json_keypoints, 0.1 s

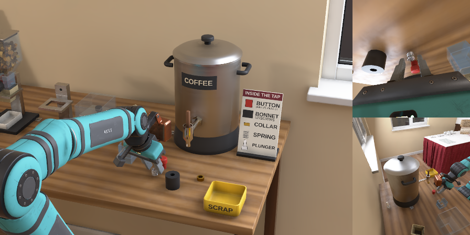R 392 -118 828, 39 -23 -89, 50 87 0, 33. Base. Camera -1035 -331 1731, 89 9 -46, 9 -100 -2
{"arm": {"points": [344.3, -90.7, 934.9, 378.3, -140.8, 827.9, 404.9, -94.8, 828.0]}, "base": [0.0, 0.0, 0.000]}

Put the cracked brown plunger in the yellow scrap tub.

{"arm": {"points": [345.9, -92.7, 973.2, 379.9, -142.6, 866.1, 406.5, -96.5, 866.4]}}
